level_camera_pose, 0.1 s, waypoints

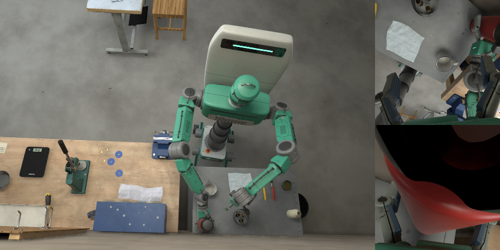R 186 1762 -21, 13 50 -85, -99 0 -15, 102. L 330 1534 126, 0 100 0, -73 0 -69, 116. Base. Camera 1865, 4 93 36, 100 -4 0
R546941245513550415401500485102 L582883282500600500427500431116 B500500500

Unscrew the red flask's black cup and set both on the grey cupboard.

R546941245512550414401500486062 L582884282500600500428500431116
